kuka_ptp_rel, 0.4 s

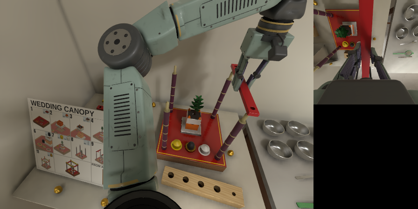R joints -1 118 69 90 60 109 106, 509 -364 1098, 0 0 -100, -44 -90 0, 22. Torso joints 613. Base. Head -14 44. Camera 235 -20 1347, 69 -18 -70, -25 -97 0

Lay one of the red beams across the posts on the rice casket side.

PTP_REL {A1 -0.32, A2 -0.70, A3 0.41, A4 1.29, A5 0.44, A6 -0.85, A7 -0.42}
GRIP(14.1)
